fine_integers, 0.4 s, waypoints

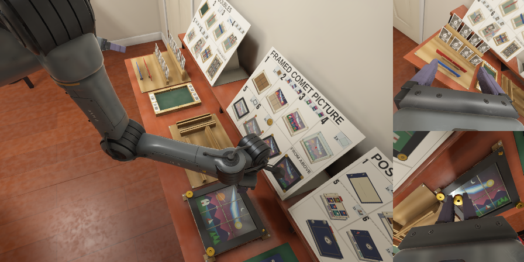R 290 -512 88, 0 0 -100, -77 -64 0, 23. L 394 327 172, 80 -26 -53, -8 -94 34, 94. Base. Camera -54 -654 807, 44 45 -78, 71 -70 -1
29036,-51194,8785,-28453,13303,46,2256,39401,32680,17198,24812,1207,12798,9400,0,0,0

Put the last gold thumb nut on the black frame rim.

24749,-61230,8429,-30254,8701,-14,1666,39432,32690,17189,24817,1209,12798,9400,-7,1,0
